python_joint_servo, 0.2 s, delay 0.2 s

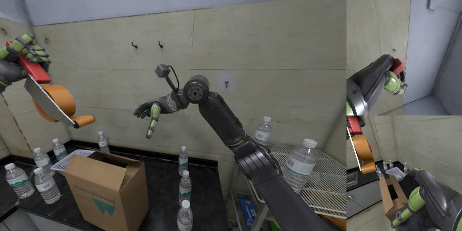R joints 84 23 -39 98 75 -84 63, 492 14 1309, -10 64 -76, 96 27 11, 96, tips 15 -31 112, 21 124 112, 4 124 114, -13 124 110, -29 119 90. L joints 134 52 -124 70 -112 -40 1, 582 286 1574, -5 -69 72, -100 7 -1, 0, tips 3 -20 122, 19 -30 92, 5 -37 66, -9 -32 63, -20 -32 61. Torso joints 472. Base. Head -13 21. Camera 116 -18 1480, 91 -20 -35, -22 -98 0
right.servo_j([1.472, 0.395, -0.677, 1.715, 1.302, -1.465, 1.094])
right.gripper.move(0.096)
right.move_thumb(0.015, -0.031, 0.112)
right.move_index(0.021, 0.124, 0.112)
right.move_middle(0.004, 0.124, 0.114)
right.move_ring(-0.013, 0.124, 0.110)
right.move_little(-0.029, 0.119, 0.090)
left.servo_j([2.331, 0.908, -2.170, 1.227, -1.962, -0.698, 0.022])
left.gripper.move(0.000)
left.move_thumb(0.003, -0.020, 0.122)
left.move_index(0.019, -0.030, 0.092)
left.move_middle(0.005, -0.037, 0.066)
left.move_ring(-0.009, -0.032, 0.063)
left.move_little(-0.020, -0.032, 0.061)
torso.move(0.472)
base.move(0.000, 0.000, 0.000)
head.move(-0.218, 0.359)

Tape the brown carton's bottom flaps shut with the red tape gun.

right.servo_j([1.504, 0.237, -0.857, 1.694, 1.099, -1.346, 0.872])
right.move_thumb(0.015, -0.030, 0.112)
right.move_middle(0.004, 0.124, 0.113)
right.move_little(-0.029, 0.121, 0.089)
left.servo_j([2.368, 1.033, -2.197, 1.168, -2.302, -0.719, -0.048])
left.move_thumb(0.003, -0.021, 0.122)
left.move_index(0.019, -0.029, 0.092)
left.move_middle(0.005, -0.040, 0.061)
left.move_ring(-0.010, -0.035, 0.057)
left.move_little(-0.019, -0.033, 0.059)
